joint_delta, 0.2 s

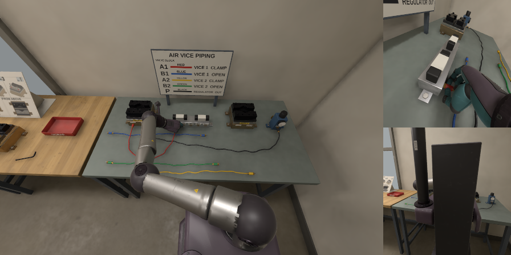R joints -70 102 -81 56 53 72 120, 595 283 16, 33 0 -94, 1 -100 0, 0, tips 16 39 105, 18 61 107, 6 45 63, -10 43 56, -22 42 51. Torso joints 806. Base. Head 2 54. Camera 16 159 821, 59 2 -81, 3 -100 0

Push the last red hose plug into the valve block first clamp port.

R502499499498499500499502t500497501i500503500m500500500r500499500l500500500 B500500500
